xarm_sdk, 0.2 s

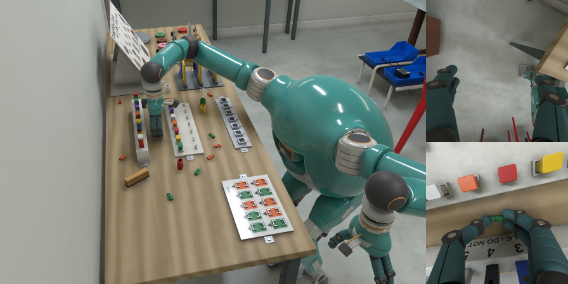R 510 -310 820, 0 -1 -100, 45 90 -1, 20, tips 0 -19 145, 12 17 146, -12 19 147. L 374 494 915, -1 0 -100, 0 -100 0, 126, tips 0 75 145, 12 -74 147, -12 -74 147. Base. Camera 883 767 1640, -38 -69 -61, -87 49 0
right.set_servo_cartesian([509.9, -310.3, 819.6, -179.6, 0.2, 153.5])
right.set_gripper_position(133)
right.move_thumb(0.0, -19.0, 145.2)
right.move_index(11.5, 17.0, 146.1)
right.move_middle(-11.5, 18.5, 146.6)
left.set_servo_cartesian([374.4, 494.0, 915.1, -179.8, 0.4, 0.1])
left.set_gripper_position(850)
left.move_thumb(0.0, 75.1, 145.4)
left.move_index(11.5, -74.0, 146.6)
left.move_middle(-11.5, -74.0, 146.5)
base.move(0.0, 0.0, 0.0)

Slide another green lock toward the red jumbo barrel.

right.set_servo_cartesian([515.1, -284.2, 819.6, -179.6, 0.2, 162.2])
right.set_gripper_position(96)
right.move_thumb(0.0, -16.0, 144.1)
right.move_index(11.5, 15.6, 145.4)
right.move_middle(-11.5, 15.1, 145.4)
left.set_servo_cartesian([374.6, 494.2, 915.0, -179.8, 0.4, 0.1])
base.move(-0.2, 0.1, 0.0)
